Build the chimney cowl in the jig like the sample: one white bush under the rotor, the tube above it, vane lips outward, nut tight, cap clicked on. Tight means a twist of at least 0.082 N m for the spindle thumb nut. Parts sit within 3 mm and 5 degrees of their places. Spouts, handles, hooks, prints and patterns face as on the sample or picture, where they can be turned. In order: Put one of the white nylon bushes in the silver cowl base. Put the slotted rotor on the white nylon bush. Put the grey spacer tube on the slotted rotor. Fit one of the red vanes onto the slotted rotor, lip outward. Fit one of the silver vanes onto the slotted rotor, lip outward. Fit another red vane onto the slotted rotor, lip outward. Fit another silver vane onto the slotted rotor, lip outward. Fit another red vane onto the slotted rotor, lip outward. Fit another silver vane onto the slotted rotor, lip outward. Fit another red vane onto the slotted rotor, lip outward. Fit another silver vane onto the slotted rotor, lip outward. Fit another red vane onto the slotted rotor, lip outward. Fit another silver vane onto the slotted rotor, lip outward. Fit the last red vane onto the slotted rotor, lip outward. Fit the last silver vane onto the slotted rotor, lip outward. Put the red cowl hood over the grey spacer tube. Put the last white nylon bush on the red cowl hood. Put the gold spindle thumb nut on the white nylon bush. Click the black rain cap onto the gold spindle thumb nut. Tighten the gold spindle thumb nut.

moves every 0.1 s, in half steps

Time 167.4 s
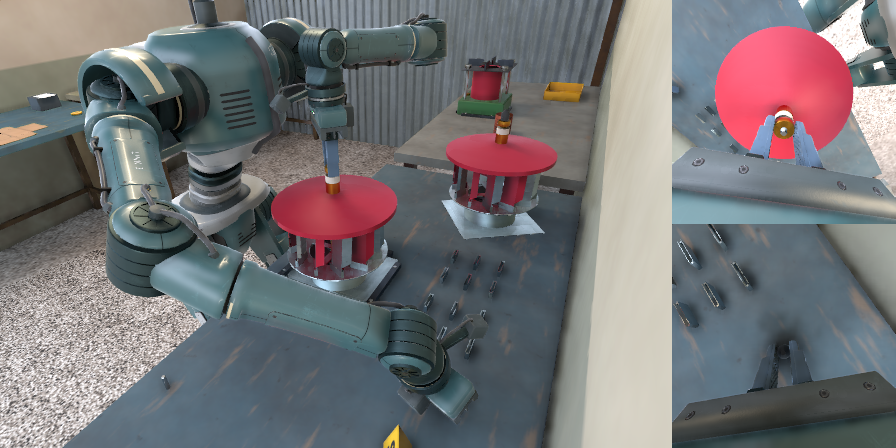C532 R535640344534590527563499423016e447561338 L493581426501600500491500600027e545533480

L494500504500614500500
L494500504500614500500
L494500504500614500500
L496502505502612501500
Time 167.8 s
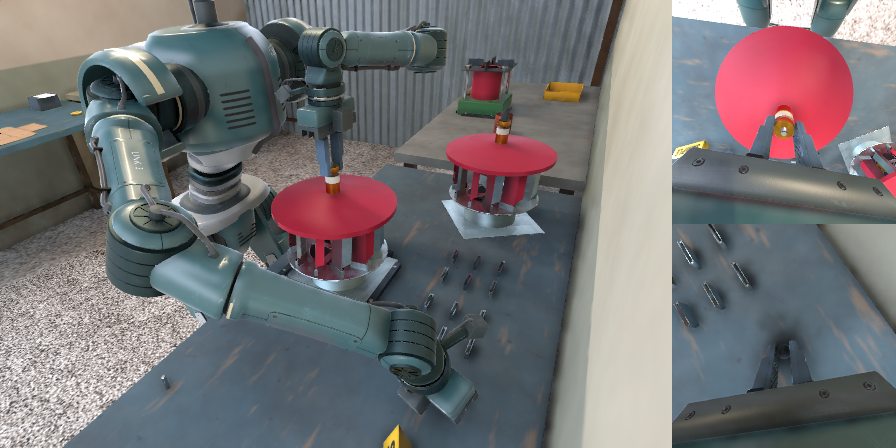C532 R535640344534590527563499423016e447561338 L493581426501600499569500573027e545537479

L496500505502608501500
L496500505502592501500
L499500502500568500507
L498500499500538500500e500498500
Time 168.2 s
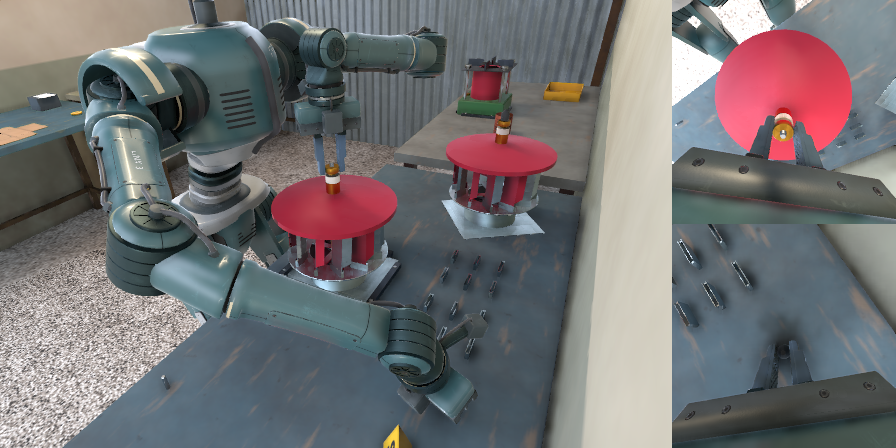C532 R534640344534590527563499423016e447561338 L493581427500600499598500522027e545540479

L498500499500514500507
hold
hold
L496500499500502500507
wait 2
R500490500 L498500499499502502520
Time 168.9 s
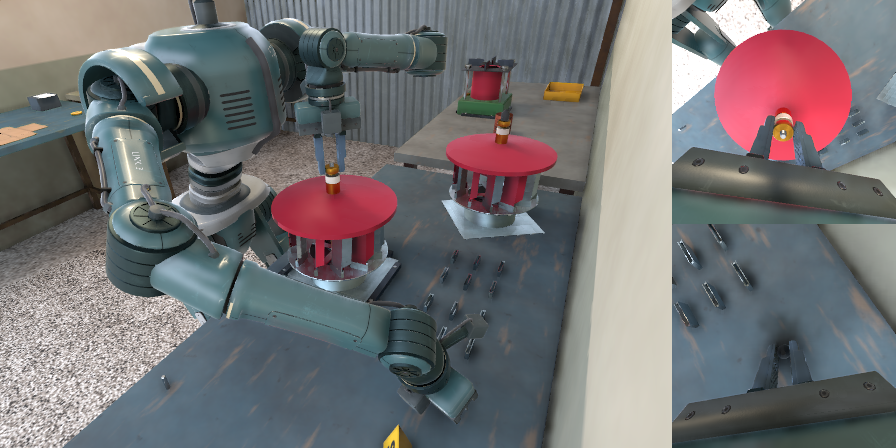C532 R534639344534590527563499423016e447561338 L493581427500600499598500520027e545539479

R497474503 L498500499499500502500
R493456512500496500500 L498496499500492500500
R485442526499492502500 L498492499500480500500e500470504
R475436548499488502500 L500482500500460500500e499450508
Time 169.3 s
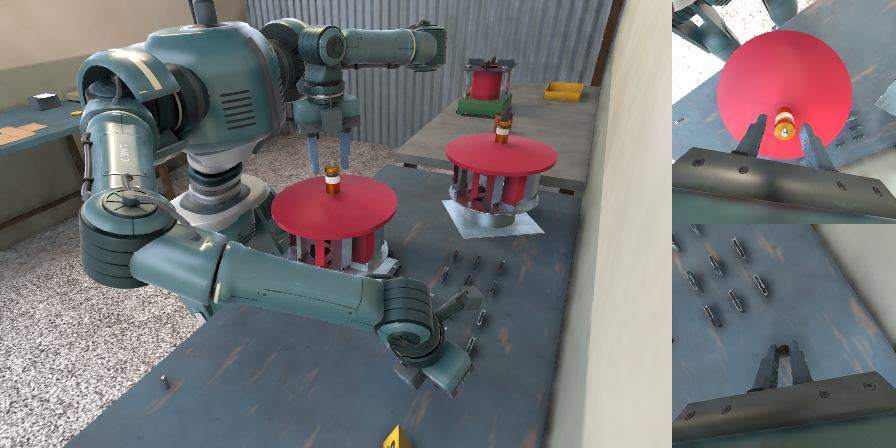C532 R532629349533590528566499425016e444555336 L492580427500600499595500530047e545537480

R465436568499482502500 L502472501500440500500e496456505
R457436582499480502500 L502468501500426500500
R455436588499478502500e475456488 L506466502500422500503
R452432589499478502500 L516472515501430503500
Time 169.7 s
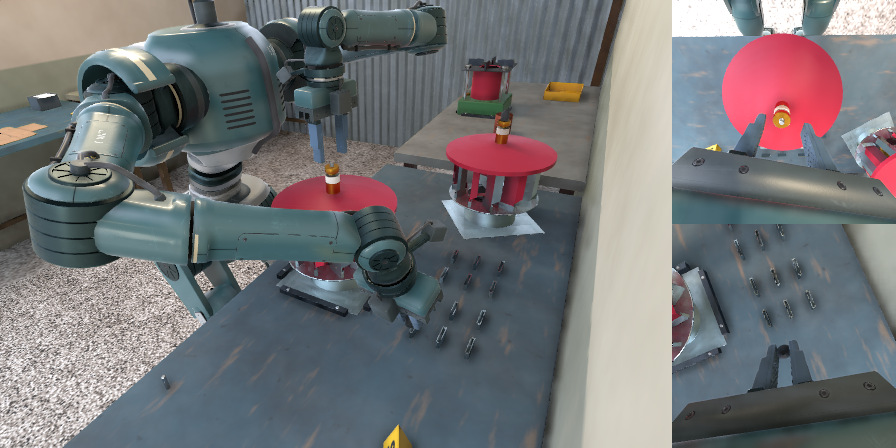C532 R522615367527591531577498436016e437546332 L493573428500600499566500575050e545528481

R454428585499480502500 L531480529499444504500
R456422584501482503500 L554488549498454506500
R458420580502484501500 L571494564499458508500
R459418578502484501500 L580502574498448510500
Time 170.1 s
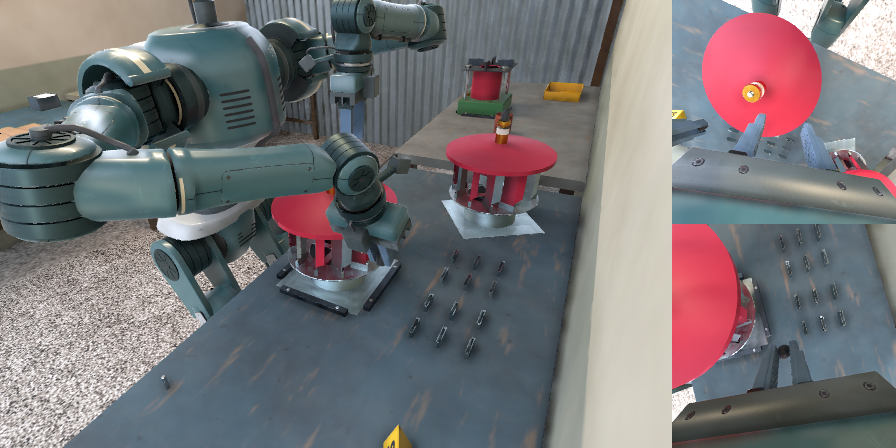C532 R512598384523591534585499447016e434538331 L506571439496600497533504594050e548529499

R459418578501484503500 L584508582499436513500
R459422583501482503500e512458509 L583512584501430513500e483522642
R458424587502478501500e517456511 L581514583504428512500e470518632
R456432590503474499500 L572512573504438512500e466516605
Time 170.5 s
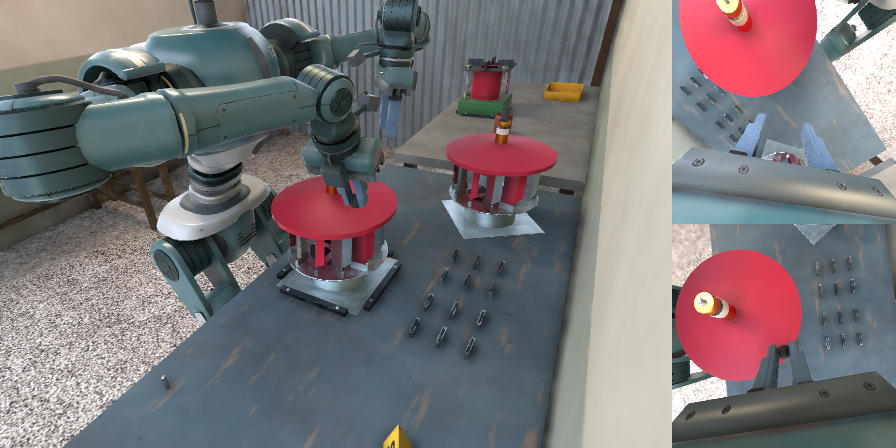C532 R503581403517591537592499460016e436529333 L524573457488599494481504598050e545534530

R455440592503472499500 L560510560505450510500
R459454583504474500500 L542508540504466506500
R465466572504476500500 L527506524503480503500
R475478553503482499500 L513504511
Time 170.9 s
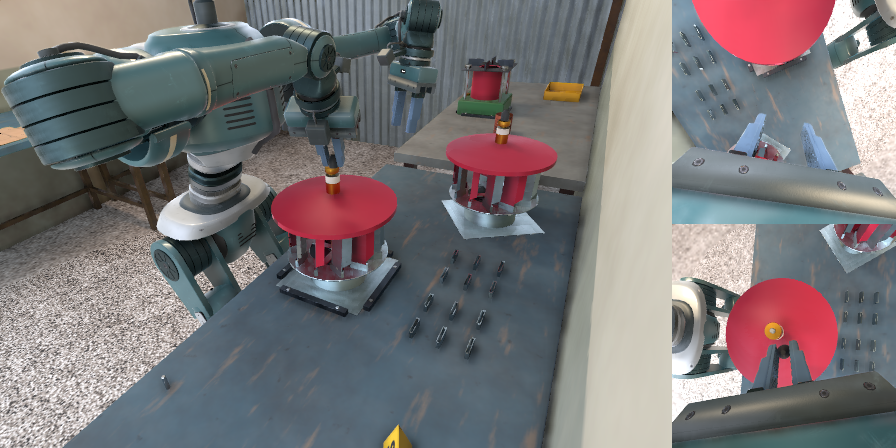C532 R494571420510591541598499478016e443524336 L532575465484599493459500591050e540537542

R486488531502488501500
R494494515502494501500 L500500500500500500500
hold
hold
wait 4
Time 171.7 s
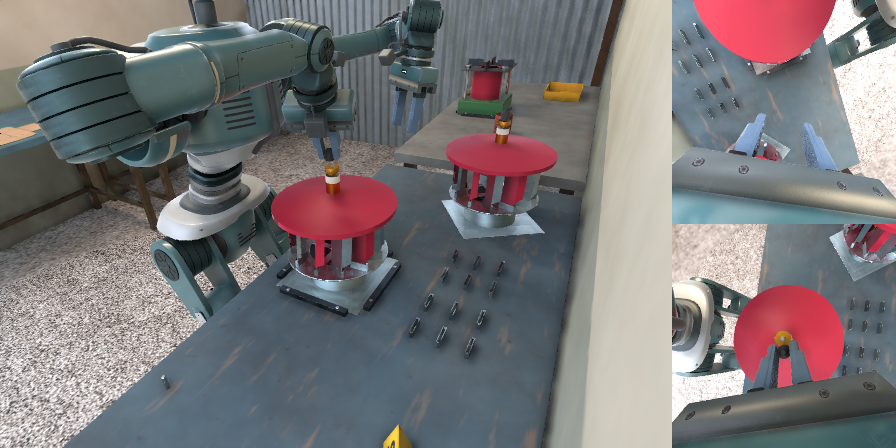C532 R493570423508590542598499482016e445523338 L532575465484599493459500591050e540537543

hold
hold
R502502511
R502502522
R502506522 L500500500
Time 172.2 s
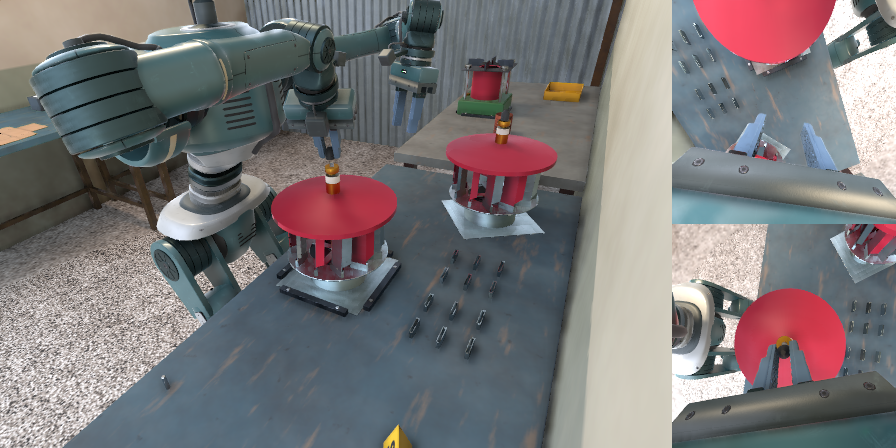C532 R493571426508590542598499482016e447522339 L532575465484599493459500591050e540537543

R502510516
R501514509
R501514503
R500514500
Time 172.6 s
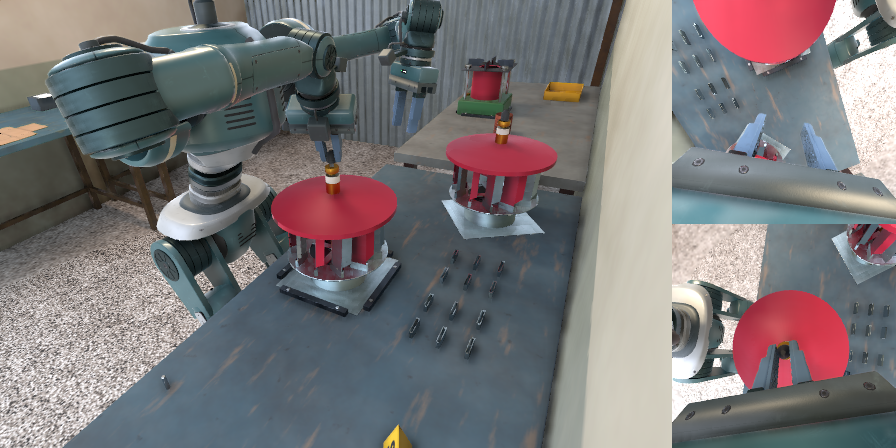C532 R494574428508590542598499482016e450523340 L532575465484599493459500591050e540537543

R500512500
R500510500
R500504500
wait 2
R500508500
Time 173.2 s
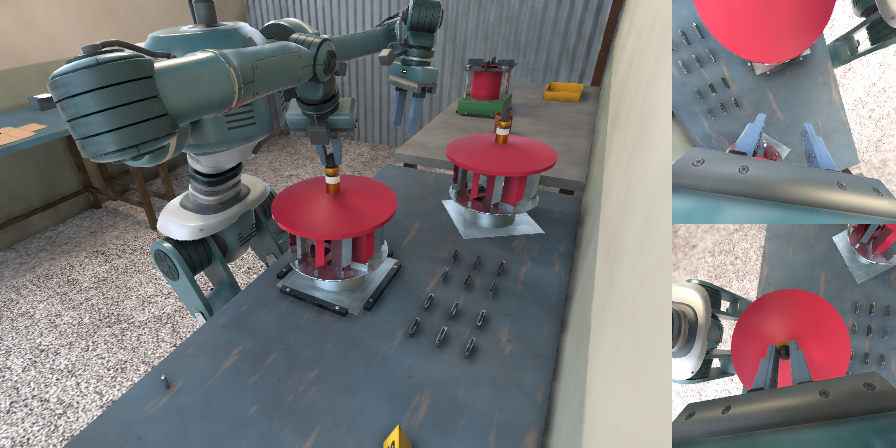C532 R494575428509590542598499482016e450524340 L532575465484599493459500591050e540537543

R500512500e500498500
R500518500
R500522500
R500524500
R500526500
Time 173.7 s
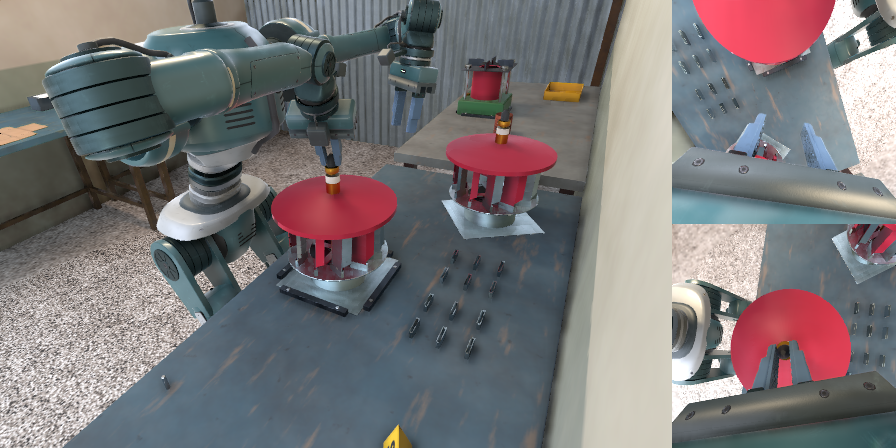C532 R493575427509590543598499482016e449523339 L532575465485599493459500591050e540537543

R500528500
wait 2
R500520500
R500514500
R500508500
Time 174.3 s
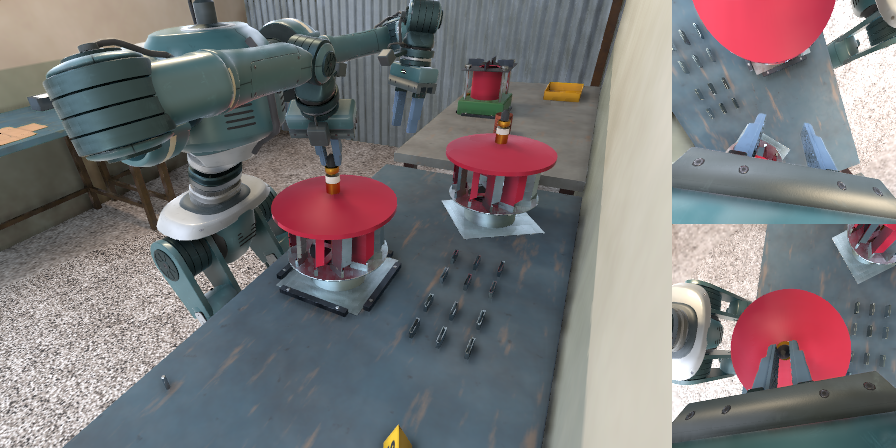C532 R494575427509590543598499482016e449523340 L532575465484599493459500591050e540537543

R500506500
R500502500
R500500500
R500498500
hold
R500496500
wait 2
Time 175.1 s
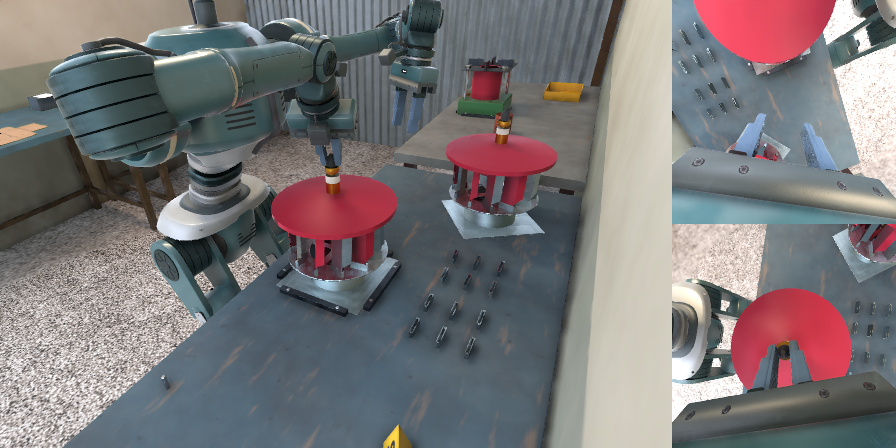C532 R493575427508590542598500482016e450523340 L532575465484599493459500591050e540537543

R500498500500500500520
R500500500
hold
R501500498
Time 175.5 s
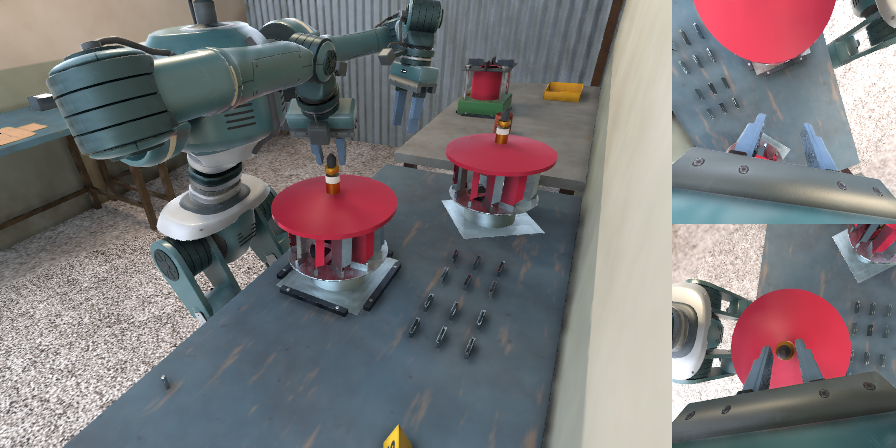C532 R494575428508590542598499482036e450523340 L532575465484599493459500591050e540537543

R500492496
R498480489
R494466472
R488460453496500500514
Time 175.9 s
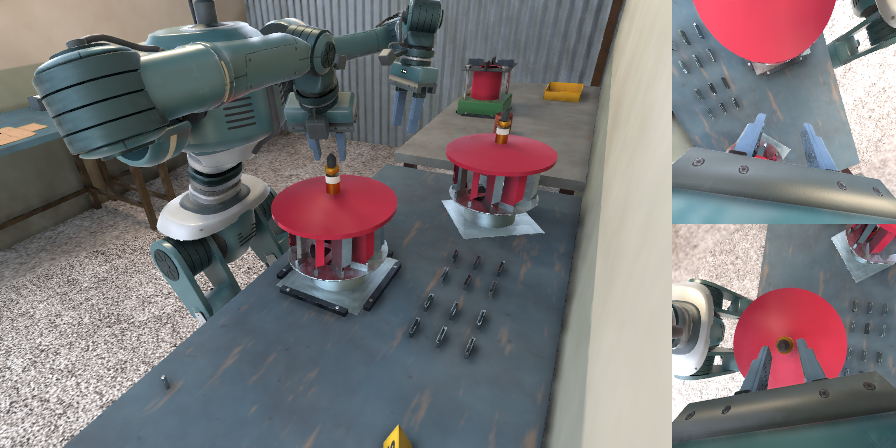C532 R493571424508590542598500482036e446522338 L532575465484599493459500591050e540537543

R480476426490500503500
R473502404486500503500e425506471
R469514391484500502500e417512472
R469518387482500502500e418516479
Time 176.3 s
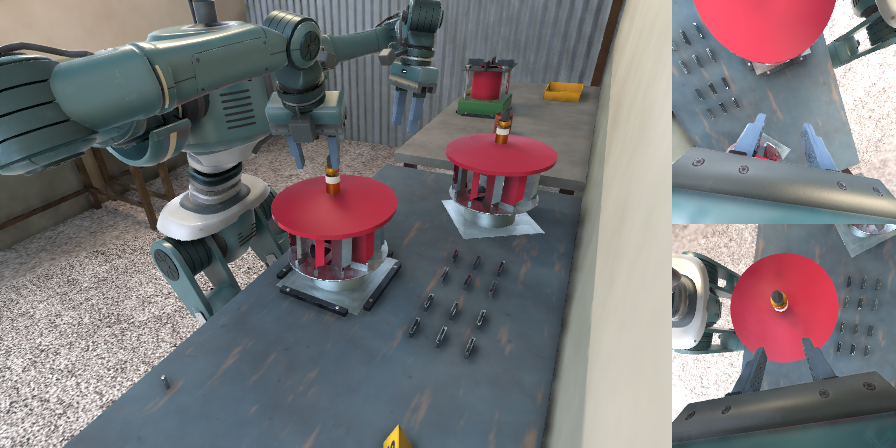C532 R488569405507594534598499482050e431523333 L532575465484599493459500591050e540537543

R467520386481500503500
R469520387481500503500
R472516401483500504500
R476514418486500503500
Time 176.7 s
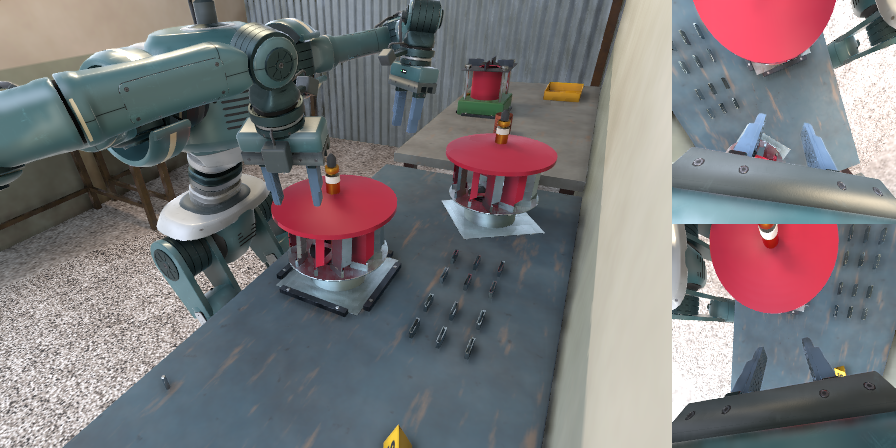C532 R481573381505597522598499482050e415528330 L532575465484599493459500591050e540537543

R484510442490500503500
R490506466
R497502486497500501500
R500502496
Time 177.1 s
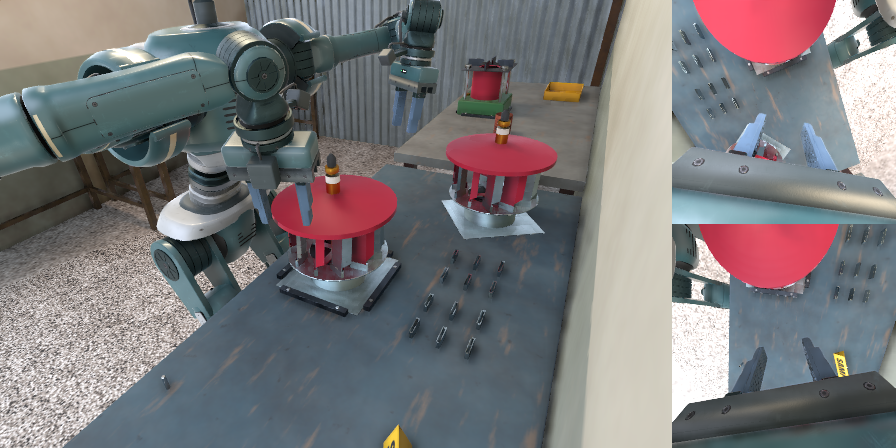C532 R479574373504598518598499482050e409530330 L532575465484599493459500591050e540537543

hold
hold
hold
hold
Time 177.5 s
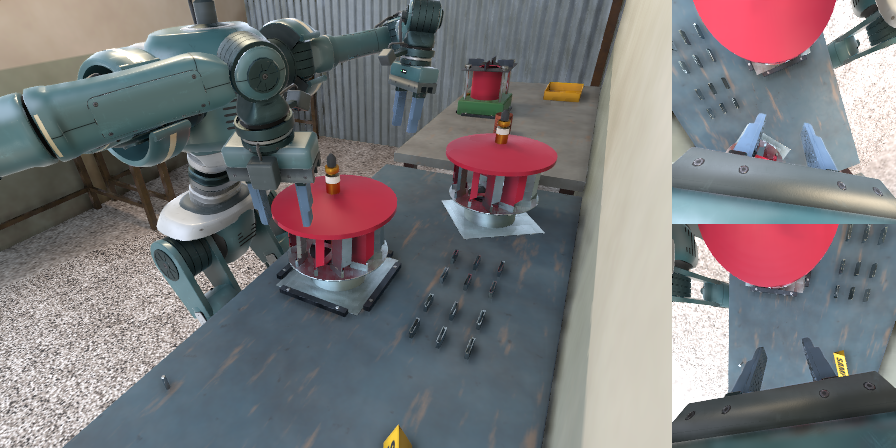C532 R479574373504598517598499482050e409530330 L532575465484599493459500591050e540537543

hold
hold
hold
hold
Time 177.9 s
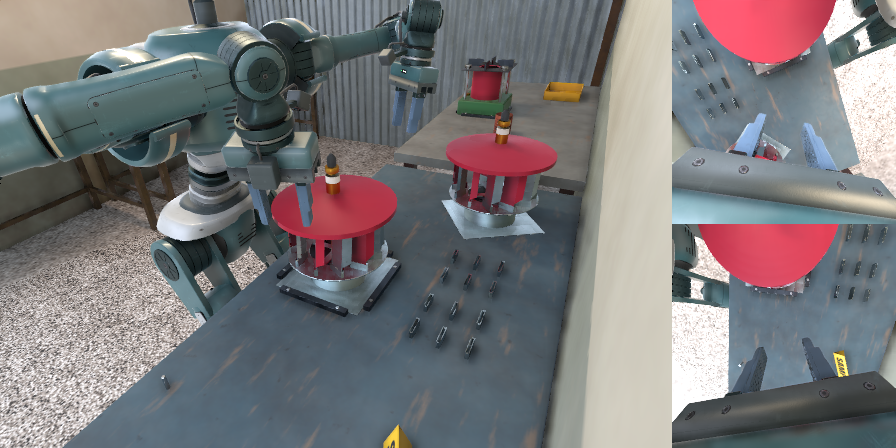C532 R479574373504598517598499482050e409530330 L532575465484599493459500591050e540537543

done
